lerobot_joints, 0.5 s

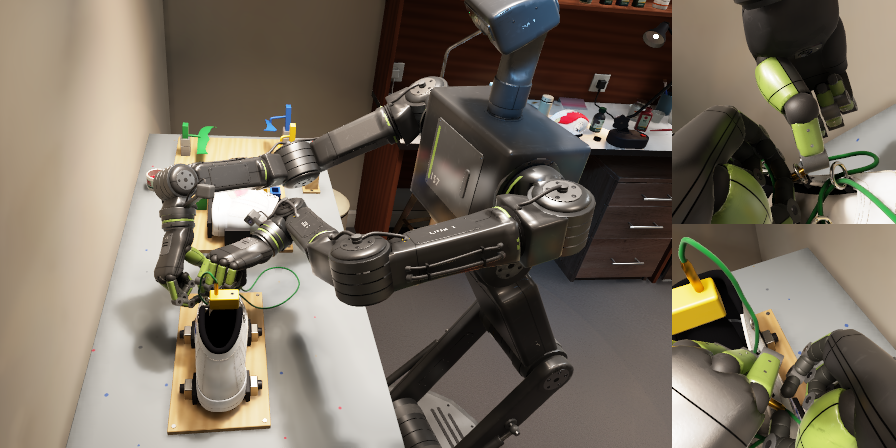R joints 58 12 -41 57 76 -80 1, 559 -13 934, -51 35 -79, 75 63 -20, 6, tips 18 31 106, 19 59 108, 6 45 65, -10 42 58, -22 41 53. L joints 78 0 -107 86 16 -111 100, 548 13 947, 42 45 -79, -81 -20 -55, 0, tips 18 -39 106, 19 -51 108, 6 -44 65, -10 -43 58, -22 -41 52. Torso joints 453. Base. Camera 655 782 1657, -33 -76 -56, -94 32 11
{"right_j1.pos": 58.3, "right_j2.pos": 11.6, "right_j3.pos": -40.7, "right_j4.pos": 56.6, "right_j5.pos": 75.9, "right_j6.pos": -80.1, "right_j7.pos": 1.5, "right_grip.pos": 6, "right_thumb_x.pos": 17.9, "right_thumb_y.pos": 31.1, "right_thumb_z.pos": 105.8, "right_index_x.pos": 18.7, "right_index_y.pos": 59.1, "right_index_z.pos": 108.0, "right_middle_x.pos": 6.3, "right_middle_y.pos": 45.0, "right_middle_z.pos": 64.6, "right_ring_x.pos": -10.4, "right_ring_y.pos": 42.5, "right_ring_z.pos": 57.7, "right_little_x.pos": -21.7, "right_little_y.pos": 40.5, "right_little_z.pos": 52.6, "left_j1.pos": 78.3, "left_j2.pos": -0.4, "left_j3.pos": -107.0, "left_j4.pos": 85.8, "left_j5.pos": 16.1, "left_j6.pos": -111.0, "left_j7.pos": 100.2, "left_grip.pos": 0, "left_thumb_x.pos": 17.9, "left_thumb_y.pos": -39.0, "left_thumb_z.pos": 105.8, "left_index_x.pos": 19.2, "left_index_y.pos": -50.8, "left_index_z.pos": 107.9, "left_middle_x.pos": 6.4, "left_middle_y.pos": -44.2, "left_middle_z.pos": 64.6, "left_ring_x.pos": -10.3, "left_ring_y.pos": -42.6, "left_ring_z.pos": 57.6, "left_little_x.pos": -21.9, "left_little_y.pos": -41.4, "left_little_z.pos": 52.3, "t1.pos": 452.9, "forward.pos": 0.0, "left.pos": 0.0, "turn_left.pos": 0.0}

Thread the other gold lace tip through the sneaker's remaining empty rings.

{"right_j1.pos": 59.4, "right_j2.pos": 12.2, "right_j3.pos": -39.7, "right_j4.pos": 58.1, "right_j5.pos": 76.0, "right_j6.pos": -80.7, "right_j7.pos": 3.8, "right_grip.pos": 6, "right_thumb_x.pos": 17.9, "right_thumb_y.pos": 32.0, "right_thumb_z.pos": 106.7, "right_index_x.pos": 17.9, "right_index_y.pos": 62.4, "right_index_z.pos": 108.0, "right_middle_x.pos": 6.3, "right_middle_y.pos": 42.7, "right_middle_z.pos": 73.2, "right_ring_x.pos": -10.3, "right_ring_y.pos": 40.4, "right_ring_z.pos": 64.5, "right_little_x.pos": -20.7, "right_little_y.pos": 39.5, "right_little_z.pos": 57.6, "left_j1.pos": 82.3, "left_j2.pos": -1.2, "left_j3.pos": -107.3, "left_j4.pos": 86.8, "left_j5.pos": 21.9, "left_j6.pos": -115.4, "left_j7.pos": 90.9, "left_grip.pos": 0, "left_thumb_x.pos": 17.8, "left_thumb_y.pos": -54.0, "left_thumb_z.pos": 95.8, "left_index_x.pos": 22.4, "left_index_y.pos": -35.8, "left_index_z.pos": 95.9, "left_middle_x.pos": 6.4, "left_middle_y.pos": -45.2, "left_middle_z.pos": 63.6, "left_ring_x.pos": -10.3, "left_ring_y.pos": -42.8, "left_ring_z.pos": 56.4, "left_little_x.pos": -21.8, "left_little_y.pos": -41.5, "left_little_z.pos": 52.5, "t1.pos": 455.0, "forward.pos": -0.2, "left.pos": 0.1, "turn_left.pos": 0.0}
